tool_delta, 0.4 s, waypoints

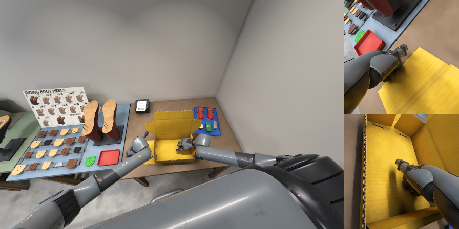R 107 799 312, 13 99 -7, -82 15 55, 0, tips 67 95 80, 27 81 105, 6 80 108, -16 79 106. L -229 795 286, 22 97 -4, 96 -23 -14, 0, tips 67 -95 79, 27 -81 105, 6 -89 111, -16 -79 106. Base. Head -17 52. Camera 806, 0 78 62, 100 0 0

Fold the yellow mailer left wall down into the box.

R502500514506502499500i500500499m500524506r500500500 L504511484499500500500i500500500m500507500r500500501 B500500500 E501500
